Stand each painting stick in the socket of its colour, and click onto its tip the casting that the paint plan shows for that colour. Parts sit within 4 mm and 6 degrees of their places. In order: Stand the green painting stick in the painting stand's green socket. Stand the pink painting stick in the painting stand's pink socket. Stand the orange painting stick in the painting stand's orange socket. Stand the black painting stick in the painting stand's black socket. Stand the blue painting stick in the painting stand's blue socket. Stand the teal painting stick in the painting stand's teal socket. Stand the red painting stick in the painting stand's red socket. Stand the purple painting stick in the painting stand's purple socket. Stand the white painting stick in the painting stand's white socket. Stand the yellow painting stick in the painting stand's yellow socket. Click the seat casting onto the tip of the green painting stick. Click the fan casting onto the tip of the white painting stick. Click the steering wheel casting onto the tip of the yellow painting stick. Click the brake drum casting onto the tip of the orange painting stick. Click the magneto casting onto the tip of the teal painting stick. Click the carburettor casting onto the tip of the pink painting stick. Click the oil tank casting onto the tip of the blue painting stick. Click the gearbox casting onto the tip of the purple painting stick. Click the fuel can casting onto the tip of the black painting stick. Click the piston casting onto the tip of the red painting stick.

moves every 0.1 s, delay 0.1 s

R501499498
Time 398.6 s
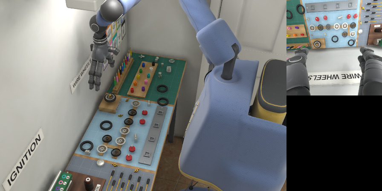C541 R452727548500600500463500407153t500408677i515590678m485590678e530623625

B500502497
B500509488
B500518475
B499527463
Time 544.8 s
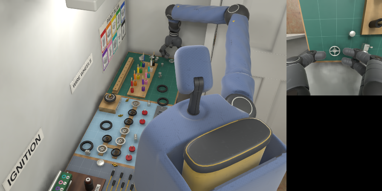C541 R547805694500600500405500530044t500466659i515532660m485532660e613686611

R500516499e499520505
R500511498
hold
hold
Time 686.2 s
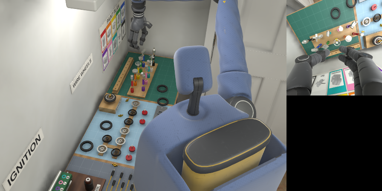C541 R492749650500600500440500420026t500475677i515523678m485524678e587646595

hold
hold
hold
hold
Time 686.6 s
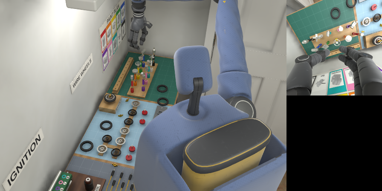C541 R492749650500600500440500420026t500475677i515523678m485524678e587646595

hold
hold
hold
hold
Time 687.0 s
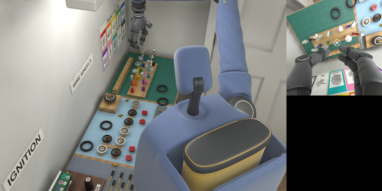C541 R492749650500600500440500420026t500475677i515523678m485524678e587646595

done
